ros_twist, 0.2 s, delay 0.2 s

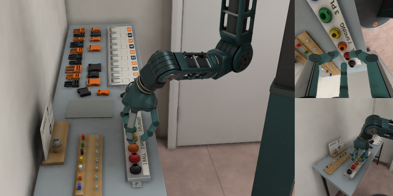R 261 236 71, 5 20 -98, -93 37 2, 34, tips 0 -25 153, 22 13 153, -22 12 153. Base. Camera -186 1033 738, 39 -77 -51, -89 -46 0

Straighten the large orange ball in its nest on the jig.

twist: {linear: {x: 0.002, y: -0.003, z: -0.009}, angular: {x: 0.03, y: -0.03, z: -0.02}}
gripper: {position: 0.034}
thumb: {thumb_x: 0.000, thumb_y: 0.000, thumb_z: 0.000}
index: {index_x: 0.000, index_y: 0.000, index_z: 0.000}
middle: {middle_x: 0.000, middle_y: 0.000, middle_z: 0.000}
cmd_vel: {linear: {x: 0.000, y: 0.000}, angular: {z: 0.00}}
